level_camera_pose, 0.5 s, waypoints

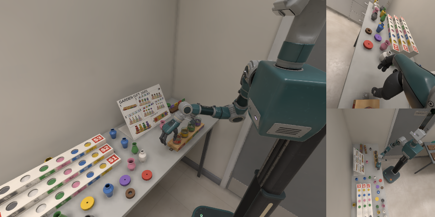R 58 664 701, 0 100 -3, -88 -1 -48, 53, tips 14 13 124, 24 81 126, 7 81 125, -10 40 66, -22 39 59. Base. Camera 780, 2 53 85, 100 -3 0
R515666425500600497412499452053t500500500i500500500m500500500r500500500l500500500 B500500500

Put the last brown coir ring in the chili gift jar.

R485670385500600498412499452054
